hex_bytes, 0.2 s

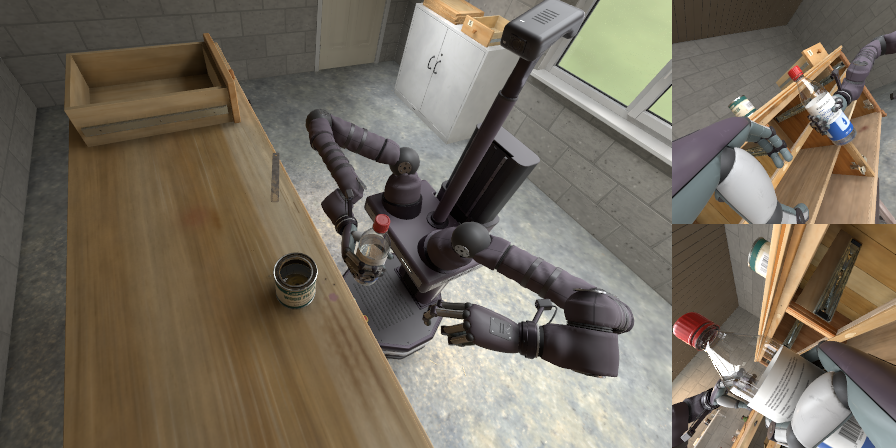R 189 663 410, 81 -13 -57, -57 1 -82, 24, tips 16 23 138, 21 66 139, 4 58 138, -13 63 135, -28 79 120. L 294 648 243, -46 87 17, 82 49 -31, 54, tips 16 -7 140, 24 -77 141, 6 -77 140, -9 -32 70, -22 -32 62. Camera 973, 8 79 61, 100 -10 0

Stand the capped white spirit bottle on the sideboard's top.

A4984C7F47478087F0EC98008008008008008008008008008008008008008008007F88077F5800800800861800800800800800800800800800800800800800800800
